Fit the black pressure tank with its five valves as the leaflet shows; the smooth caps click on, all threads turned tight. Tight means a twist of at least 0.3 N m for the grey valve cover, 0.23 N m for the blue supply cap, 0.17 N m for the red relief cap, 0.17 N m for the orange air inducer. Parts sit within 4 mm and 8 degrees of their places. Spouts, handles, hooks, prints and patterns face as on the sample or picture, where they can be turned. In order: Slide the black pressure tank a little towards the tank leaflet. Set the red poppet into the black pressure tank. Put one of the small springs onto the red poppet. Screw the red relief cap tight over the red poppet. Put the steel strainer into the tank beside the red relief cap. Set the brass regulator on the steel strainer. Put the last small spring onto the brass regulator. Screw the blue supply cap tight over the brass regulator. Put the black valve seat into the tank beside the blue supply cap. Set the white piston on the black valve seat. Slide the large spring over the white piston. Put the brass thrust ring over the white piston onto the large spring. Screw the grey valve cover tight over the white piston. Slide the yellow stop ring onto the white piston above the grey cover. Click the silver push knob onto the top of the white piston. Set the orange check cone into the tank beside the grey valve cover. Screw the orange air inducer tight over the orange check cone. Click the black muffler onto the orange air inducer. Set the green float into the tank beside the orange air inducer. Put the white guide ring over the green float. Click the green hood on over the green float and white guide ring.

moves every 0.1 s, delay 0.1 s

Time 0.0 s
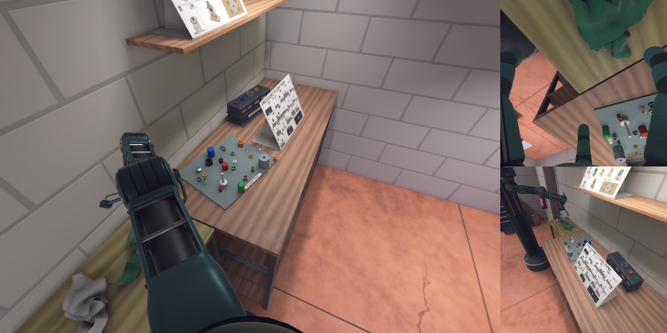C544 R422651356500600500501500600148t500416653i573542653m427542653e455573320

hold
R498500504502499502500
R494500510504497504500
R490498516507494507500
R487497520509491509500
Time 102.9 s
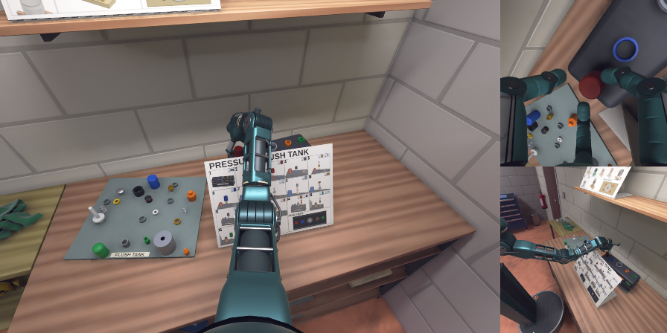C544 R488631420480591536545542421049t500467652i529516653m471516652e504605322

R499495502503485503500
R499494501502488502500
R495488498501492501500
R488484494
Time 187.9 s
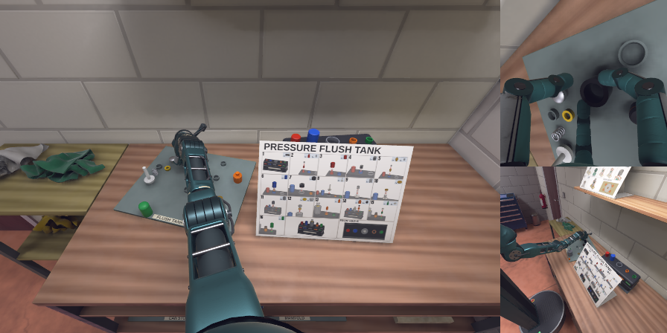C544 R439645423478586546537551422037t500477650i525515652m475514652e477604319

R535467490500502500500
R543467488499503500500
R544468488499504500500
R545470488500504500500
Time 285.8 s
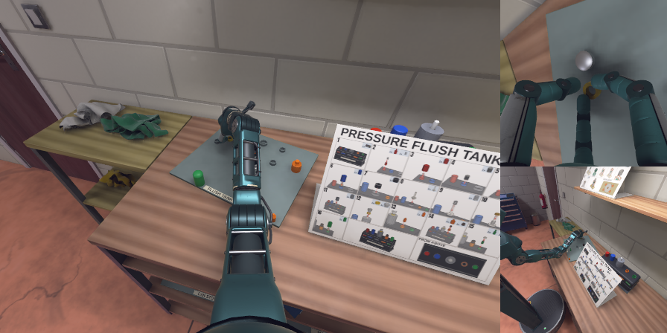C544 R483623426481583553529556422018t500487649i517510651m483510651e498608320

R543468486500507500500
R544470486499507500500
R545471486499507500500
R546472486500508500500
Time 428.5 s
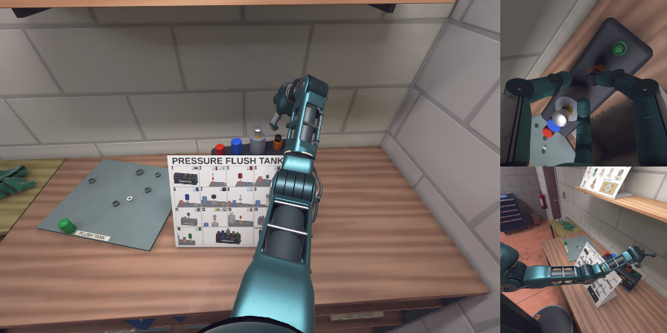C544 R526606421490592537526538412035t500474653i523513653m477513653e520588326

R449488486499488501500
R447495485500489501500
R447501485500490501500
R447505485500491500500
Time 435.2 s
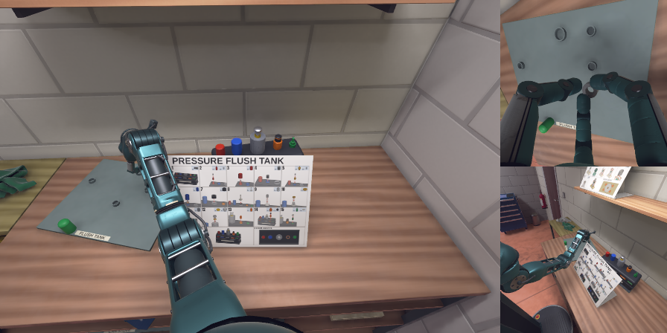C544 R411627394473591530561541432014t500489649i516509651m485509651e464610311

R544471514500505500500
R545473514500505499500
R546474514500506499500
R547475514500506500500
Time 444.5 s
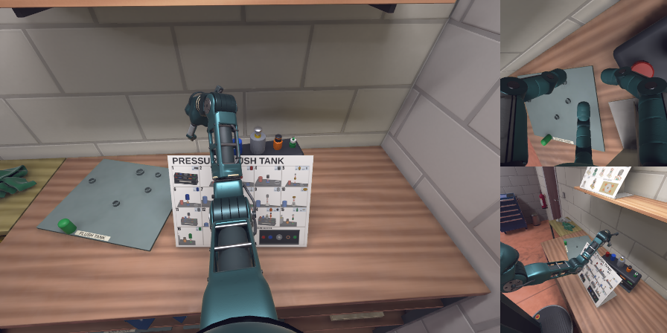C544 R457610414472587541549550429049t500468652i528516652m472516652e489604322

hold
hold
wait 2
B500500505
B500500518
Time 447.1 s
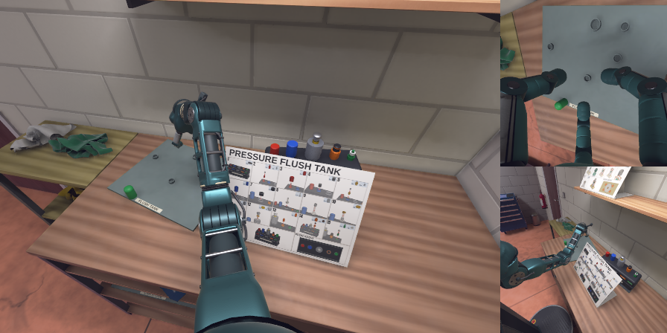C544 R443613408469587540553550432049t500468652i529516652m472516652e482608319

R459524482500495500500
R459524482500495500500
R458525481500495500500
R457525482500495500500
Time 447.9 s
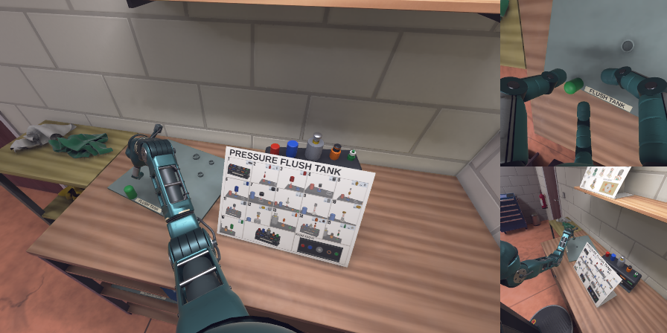C544 R405635392464587534563550441049t500468652i529516652m472516652e466616306

R464527484500496500500
R474525488
R486520493500499500500
R495512497
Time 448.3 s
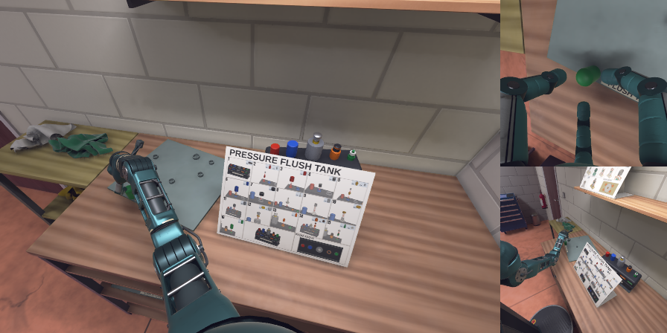C544 R392646386463587532566550443049t500468652i529516652m472516652e461616303

hold
hold
hold
hold
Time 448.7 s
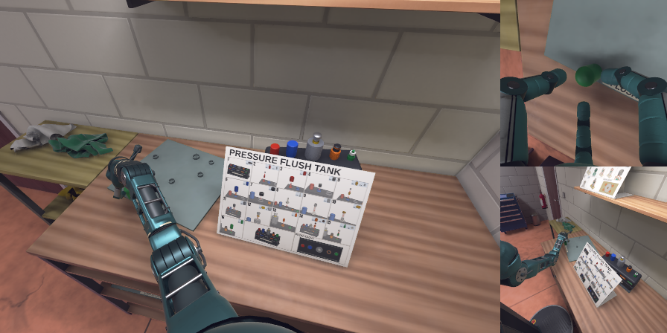C544 R391648386462587532566549444049t500468652i529516652m472516652e461616303

R497505503
R493511506500500501500
R488515509
R486515510
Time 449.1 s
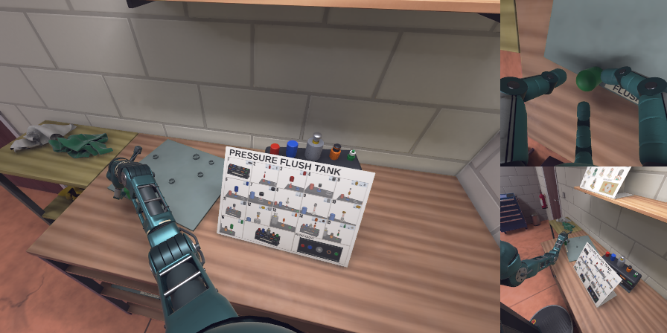C544 R389651388462587532566550444049t500468652i529516652m472516652e460615304

R490514508
R496513503
R500508501
hold
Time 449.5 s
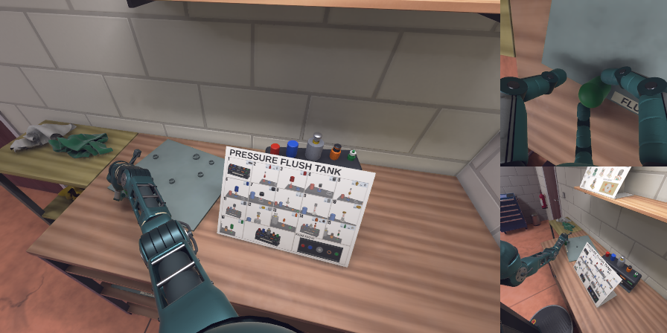C544 R386657390462587532566550444049t500468652i529516652m472516652e457607308

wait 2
Rt500502500i498499500m502499500
Rt500508500i493496500m507496500
Rt500512500i490494500m510494500
Rt500501500i498499500m501499500
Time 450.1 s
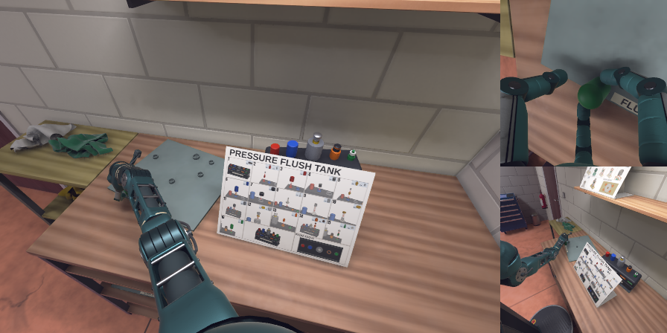C544 R386657390462587532566550444044t500470652i527515652m474515652e457607308

Rt500503499i494497498m506497498
Rt500506497i490494495m510494495
Rt500510496i487492494m514492494
R500498500
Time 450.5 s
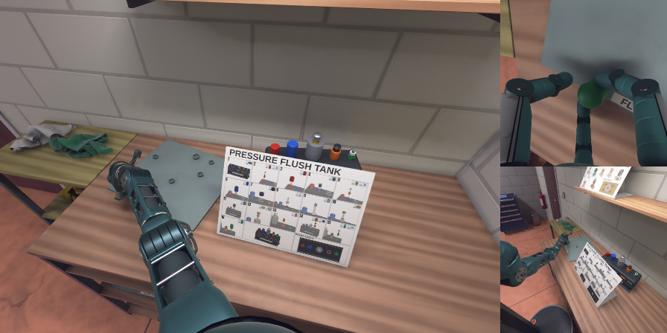C544 R386657390462587532566550444031t500480651i522513652m478513652e457607308

R500489500
R500477500
R500463499
R500454499
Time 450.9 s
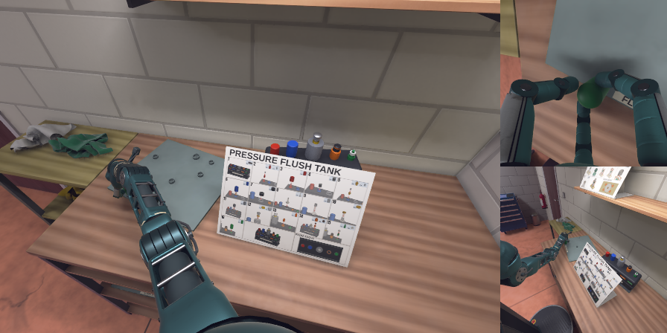C544 R386653390462587532566550444027t500484648i522512652m479512652e457608307

R500449500
R500447500
R500447500
R500447500
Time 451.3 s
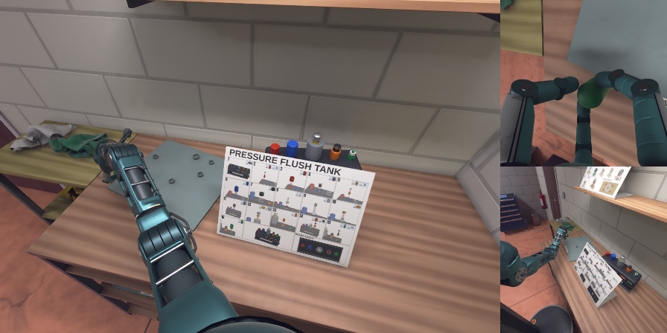C544 R386629390462587532566550444027t500484648i522512652m479512652e456604309

R500447500
R500447500
R500447500
R500448500
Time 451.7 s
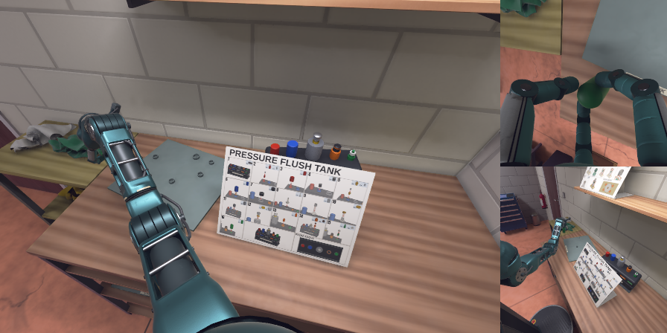C544 R386610390462586532566550444027t500484648i522512652m479512652e454596312

R500449500
R500452500
R500461500
R501473500
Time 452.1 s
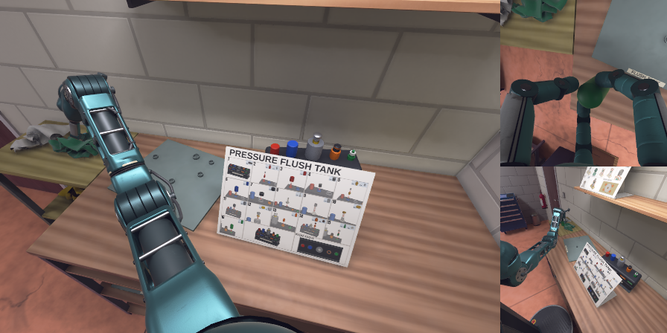C544 R386588390462587532566550444027t500484648i522512652m479512652e451583316

R501486500
hold
hold
hold
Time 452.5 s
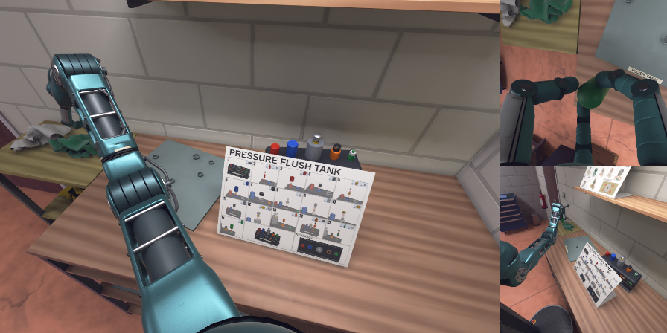C544 R386581390462587532566550444027t500484648i522512652m479512652e450577317

hold
B499500500
B498500499
B497500499
B495500498
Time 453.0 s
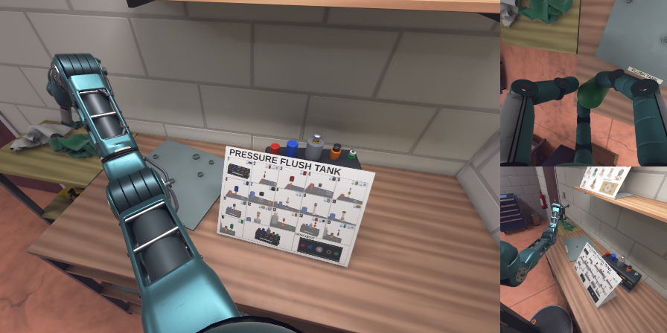C544 R386581390462587532566550444027t500484648i522512652m479512652e450577317

B494500498
B493500498
B493500498
B492500497
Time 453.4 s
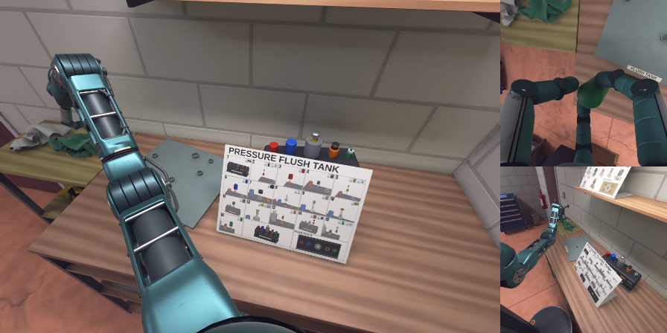C544 R386581390462587532566550444027t500484648i522512652m479512652e450577317

B491500497
B490500496
B489500496
B489500496
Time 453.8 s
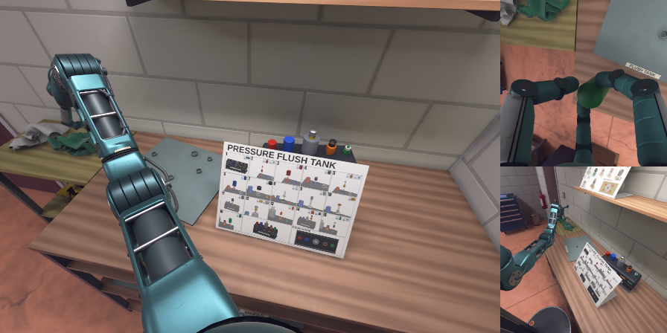C544 R386581390462587532566550444027t500484648i522512652m479512652e451577317

B489500497
B489500497
B489500497
B490500496
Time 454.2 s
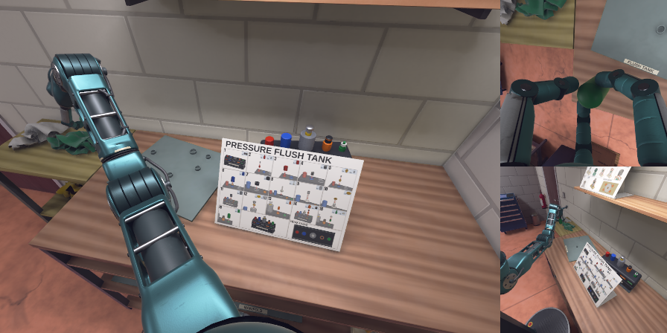C544 R386581390462587532566550444027t500484648i522512652m479512652e450577317

B490500496
B490500497
R500500500 B491500498
B492500498
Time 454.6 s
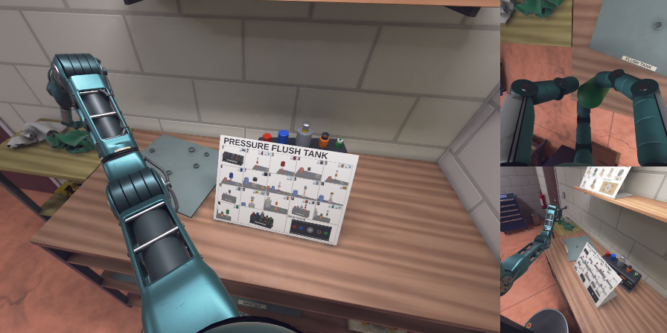C544 R386581390462587532566550444027t500484648i522512652m479512652e450577317

B493500497
B493500498
B494500498
B496500499
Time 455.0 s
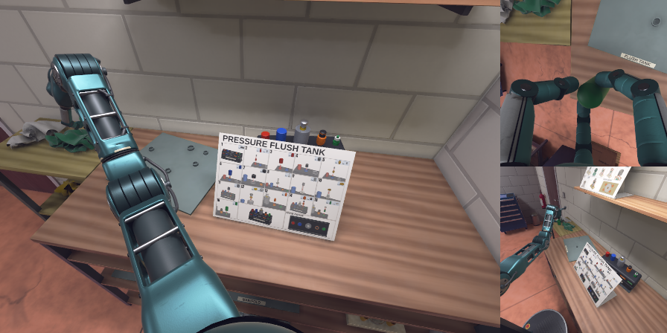C544 R386581390462587532566550444027t500484648i522512652m479512652e450577317

B497500499
hold
B497500499
B489500497
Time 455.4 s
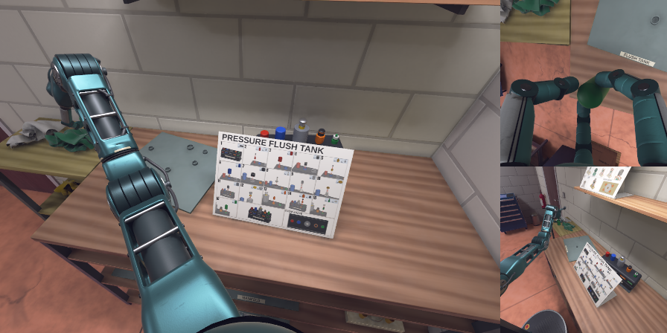C544 R386581390462587532566550444027t500484648i522512652m479512652e450577317

B474500492
B459501487
B449501483
B444501482
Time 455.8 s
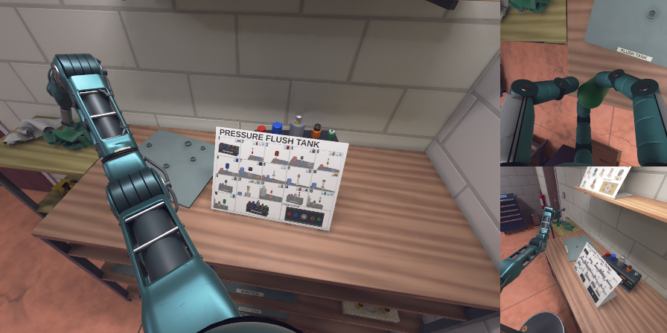C544 R386582390462587532566550443027t500484648i522512652m479512652e451577315

B445501484
B453501485
B466500489
B482500494
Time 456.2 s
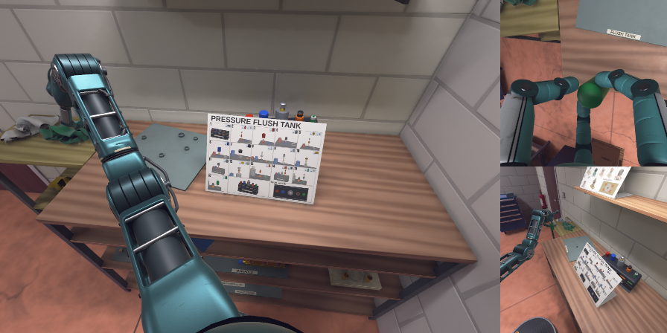C544 R386581390462586533566550444027t500484648i522512652m479512652e450577318

B495500494
B502500485
B503500470
R502500502 B503500455
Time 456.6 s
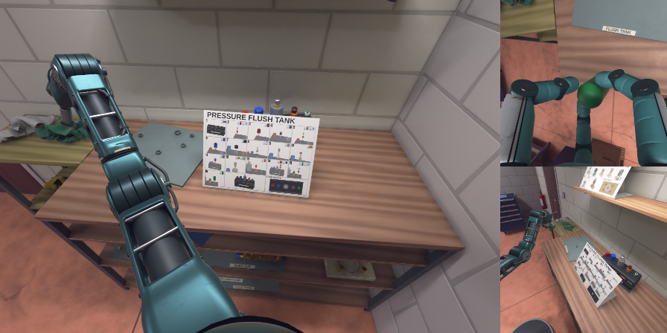C544 R386581390462587532566550444027t500484648i522512652m479512652e451577317

B504500443
R503498499 B505500434
R502500501 B505500428
R501501502500500500500 B505500425
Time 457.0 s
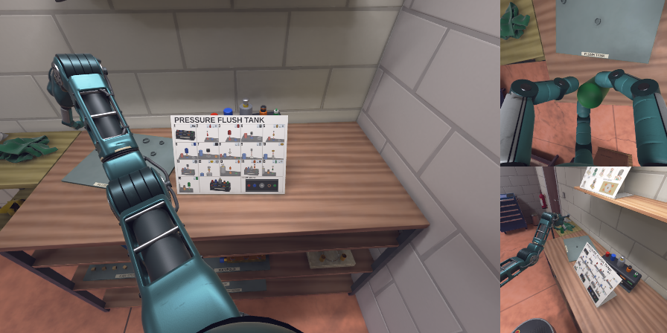C544 R386581390462586533566550444027t500484648i522512652m479512652e451577317

B505500425
R501499499 B505500428
B504500435
B504500445
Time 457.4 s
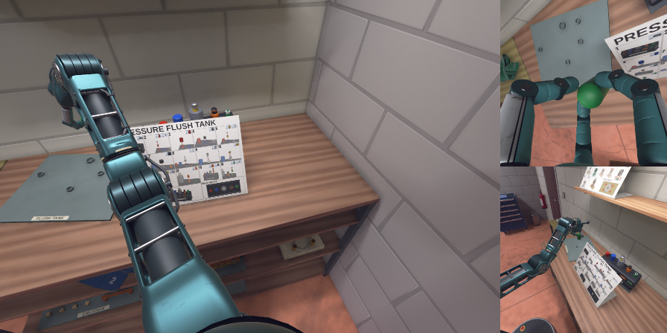C544 R386581390462587532566550444027t500484648i522512652m479512652e453577318

R499500499 B503500458
R498500499 B502500472
R497500498 B501500487
R497499497
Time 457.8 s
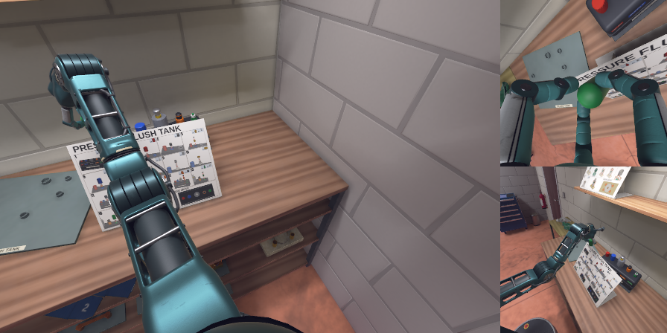C544 R386581390462587532566550444027t500484648i522512652m479512652e451577317

B502500501
B503500501
B505500500
B506500500
